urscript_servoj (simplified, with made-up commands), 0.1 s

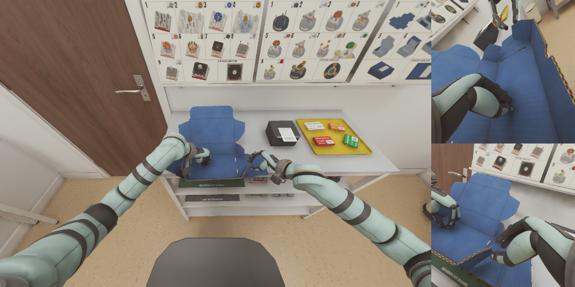R joints 12 51 -28 128 44 -50 74, 421 -142 65, 15 58 -80, 97 6 22, 16, tips 13 25 105, 18 54 105, 3 54 105. L joints 33 23 -31 104 68 -89 19, 454 50 15, 1 0 -100, -57 82 0, 2, tips 13 -32 105, 18 -47 106, 3 -47 105. Torso joints 284. Base. Head 0 45. Camera 114 0 549, 65 0 -76, 0 -100 0
right: servoj([0.2120, 0.8893, -0.4849, 2.2282, 0.7656, -0.8766, 1.2836])
right: rq_move(203)
right: set_thumb([0.013, 0.025, 0.105])
right: set_index([0.018, 0.054, 0.105])
right: set_middle([0.003, 0.054, 0.105])
left: servoj([0.5740, 0.4077, -0.5458, 1.8190, 1.1891, -1.5616, 0.3320])
left: rq_move(249)
left: set_thumb([0.013, -0.032, 0.105])
left: set_index([0.018, -0.047, 0.106])
left: set_middle([0.003, -0.047, 0.105])
set_torso([0.284])
set_base([0.000, 0.000, 0.0000])
set_head([0.0005, 0.7801])

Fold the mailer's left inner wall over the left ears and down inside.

right: servoj([0.3444, 0.9509, -0.5375, 2.2282, 0.8995, -1.0267, 1.2978])
right: rq_move(132)
right: set_thumb([0.013, 0.013, 0.104])
right: set_index([0.018, 0.065, 0.105])
right: set_middle([0.003, 0.066, 0.105])
left: servoj([0.5605, 0.4023, -0.5502, 1.8045, 1.1718, -1.5390, 0.3110])
left: rq_move(242)
left: set_thumb([0.016, -0.030, 0.106])
left: set_index([0.018, -0.046, 0.106])
set_base([0.000, 0.000, -0.0001])
